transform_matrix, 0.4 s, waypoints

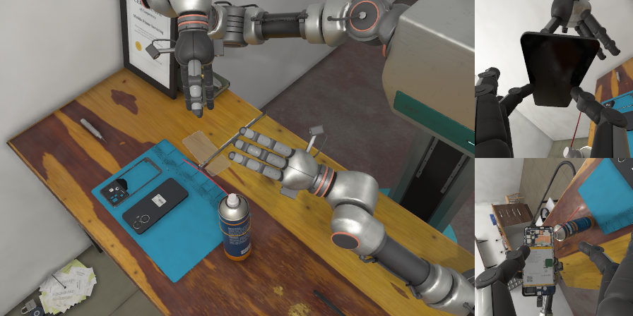R 516 -362 344, 53 56 -64, -40 -50 -77, 71, tips 0 -45 145, 23 102 129, 0 44 147, -23 102 130. L 514 -241 325, 38 -89 25, -44 -42 -80, 53, tips 0 34 145, 23 -82 144, 0 -36 147, -23 -82 144. Camera 865 129 975, -40 -44 -80, -70 71 -4
right matrix: 0.745 -0.402 0.532 0.516 -0.666 -0.496 0.558 -0.362 0.040 -0.770 -0.637 0.344; gripper: 0.071; thumb: 0.000 -0.045 0.145; index: 0.023 0.102 0.129; middle: 0.000 0.044 0.147; ring: -0.023 0.102 0.130
left matrix: -0.814 -0.436 0.384 0.514 -0.195 -0.417 -0.888 -0.241 0.547 -0.798 0.254 0.325; gripper: 0.053; thumb: 0.000 0.034 0.145; index: 0.023 -0.082 0.144; middle: 0.000 -0.036 0.147; ring: -0.023 -0.082 0.144

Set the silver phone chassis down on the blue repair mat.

right matrix: 0.742 -0.431 0.514 0.509 -0.669 -0.425 0.610 -0.294 -0.045 -0.796 -0.604 0.350; index: 0.023 0.102 0.130
left matrix: -0.814 -0.436 0.383 0.514 -0.195 -0.417 -0.888 -0.241 0.547 -0.797 0.255 0.325; gripper: 0.039; thumb: 0.000 -0.003 0.129; index: 0.023 -0.081 0.144; middle: 0.000 0.020 0.117; ring: -0.023 -0.081 0.144
